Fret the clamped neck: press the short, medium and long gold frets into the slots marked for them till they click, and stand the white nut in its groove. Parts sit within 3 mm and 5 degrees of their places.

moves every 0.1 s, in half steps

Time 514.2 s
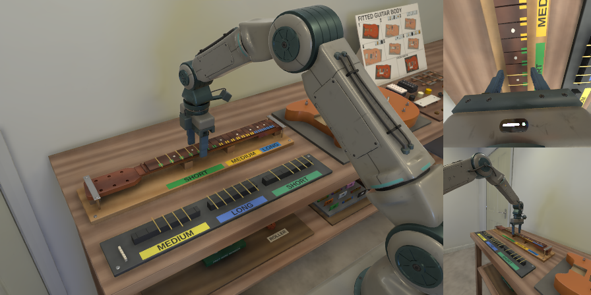C536 R486653453500600500553500415061e535550394

hold
hold
R501494501
R503482500
R516472496
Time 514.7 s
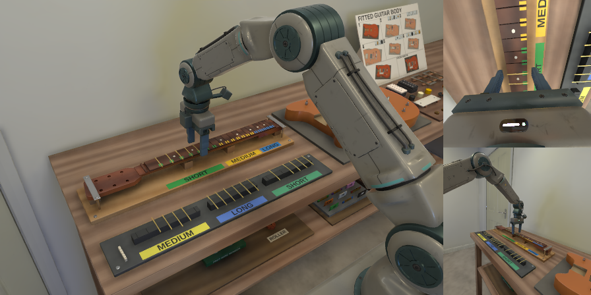C536 R486651453500600500553500415061e535549394

R540470492
R569474488
R593484483
R605492481
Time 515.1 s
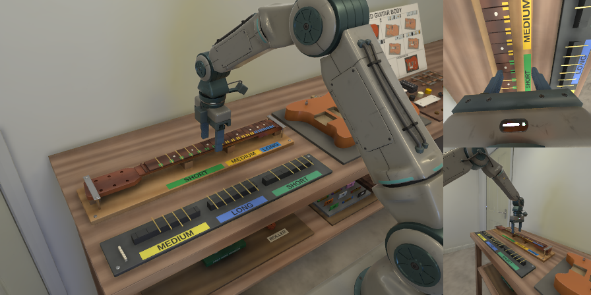C536 R499647450500600500553500415061e543540390

R606498479
R606502479
R609506479
R609510479
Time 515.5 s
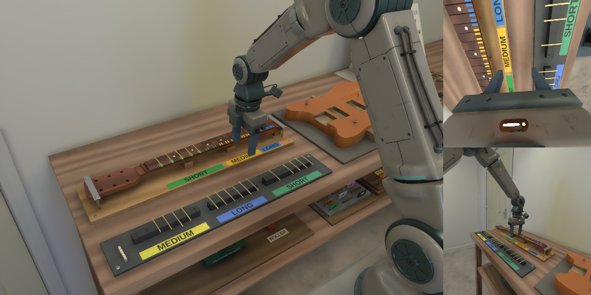C536 R521647446499600500553500415061e555532386

R606514479
R602522481e537484492
R598530482
R581538485
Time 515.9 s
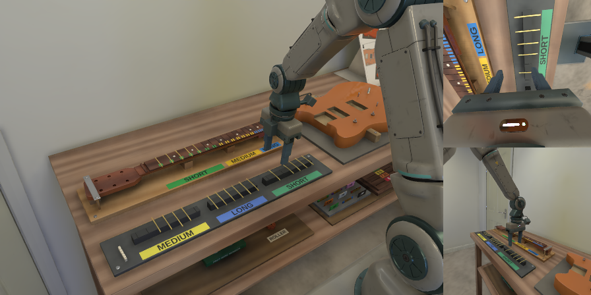C536 R543651442499600500553500415061e564528385

R555542490
R528542494
R511536497
R503524500
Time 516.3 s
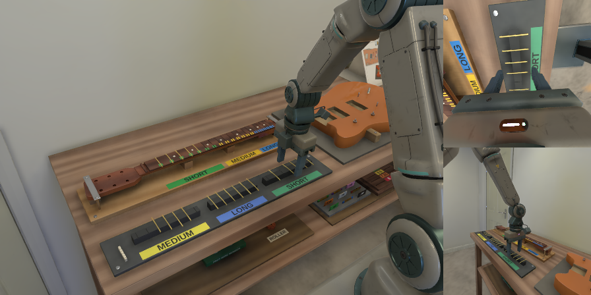C536 R551659440499600500553500415061e566531389

hold
hold
hold
R500500500500500500460
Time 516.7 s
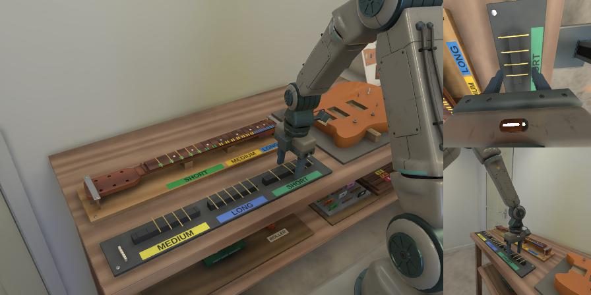C536 R551661440500600500553500415061e566531390

R500500500500500500460
R500500500500500500460
R500500500500500500490
R500498500500500500490
R500488500500500500490
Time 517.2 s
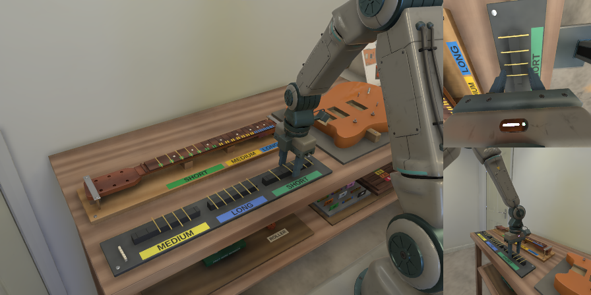C536 R551660440500600500553500415046e566531390

R496476501
R480462506
R459454510
R431456518
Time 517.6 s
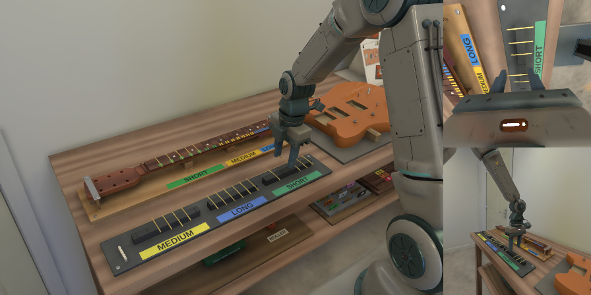C536 R545652442500600500553500415046e565529386

R411464524
R399474526
R399480526
R398486528
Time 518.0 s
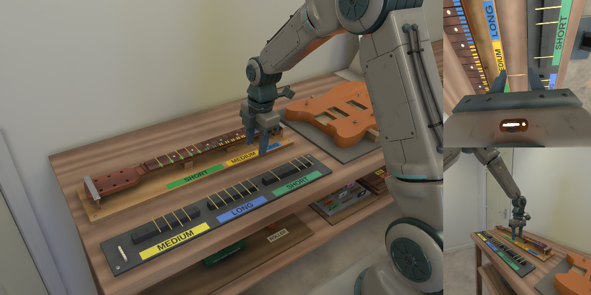C536 R525647447500600500553500415046e557531387

R398490528
R397496526
R399498526
R407502525
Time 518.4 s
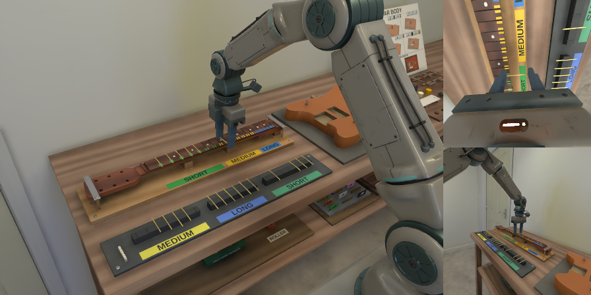C536 R503646453500600500553500415046e546539391

R418508522
R439514515
R462516510
R483510506
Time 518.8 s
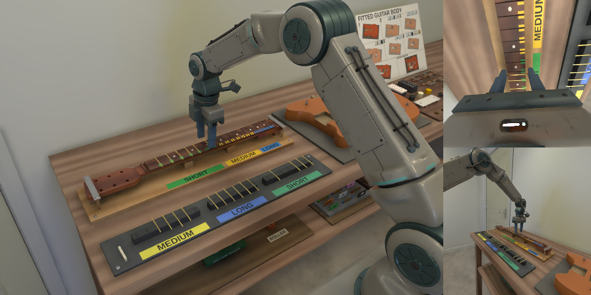C536 R492649456500600500554500416046e539547395

R494504503
hold
hold
R501512499
R501524499e489508500
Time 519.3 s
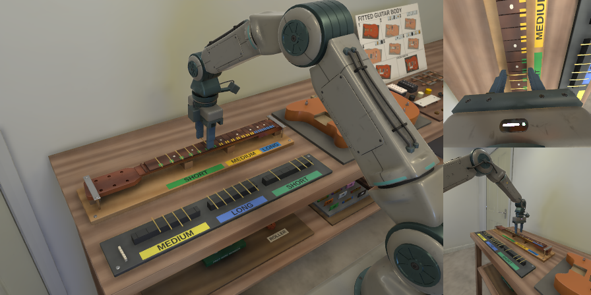C536 R492650456500600500553500415046e538548395

R500526500e489510500
R499520501
R500520500
R500524500
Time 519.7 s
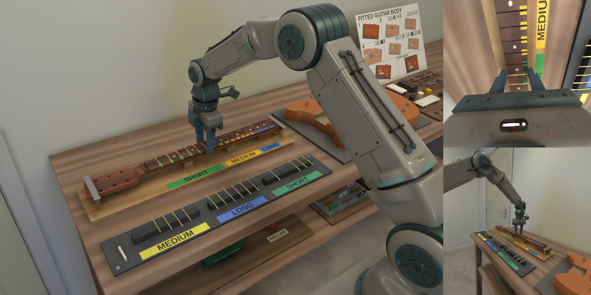C536 R492653456499600500553501415046e537550395

R500514500
R500500500
R500496500
hold
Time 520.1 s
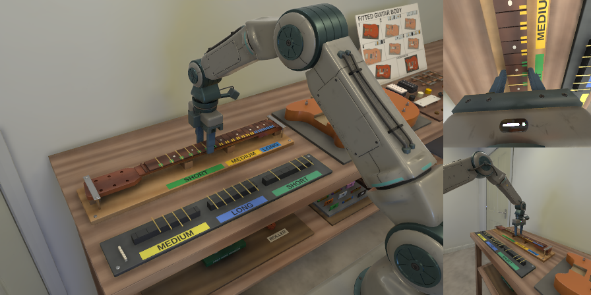C536 R492654456500600500553500415046e537550395

hold
R500496500500500500515
hold
hold
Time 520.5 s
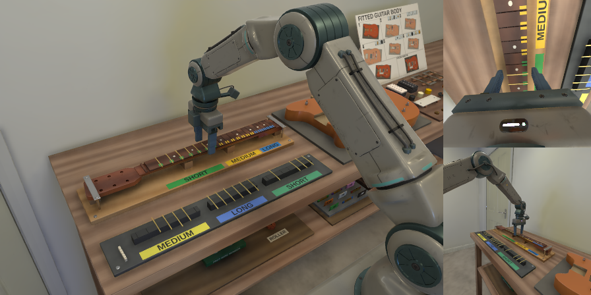C536 R492653456500600500553500415061e537550395

hold
R500494500
R500480500
R516472496
R542470492
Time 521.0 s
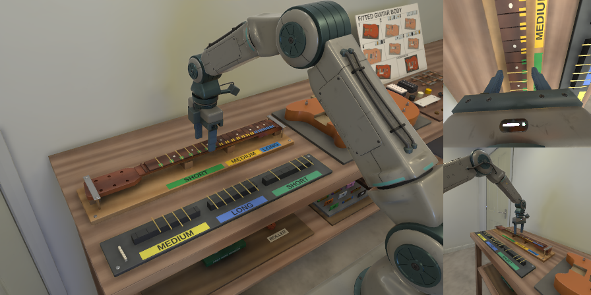C536 R492650456500600500553500415061e538548394

R571476486
R591484483
R602492481
R609498479
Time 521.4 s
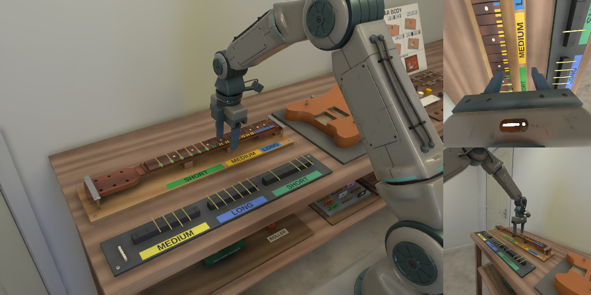C536 R510646453500600500553500415061e548538390

R609502479
R609506479
R608510481
R608514481
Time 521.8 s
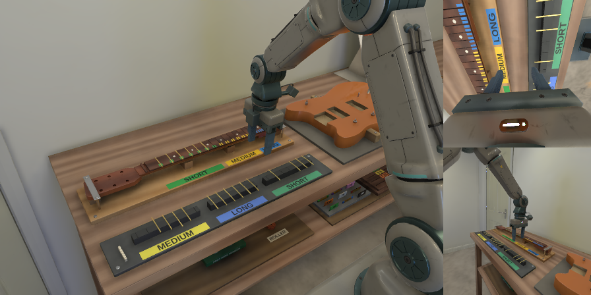C536 R532647448499600500553500415061e560531387

R603522482
R599530481
R581538485
R554542489501500499500
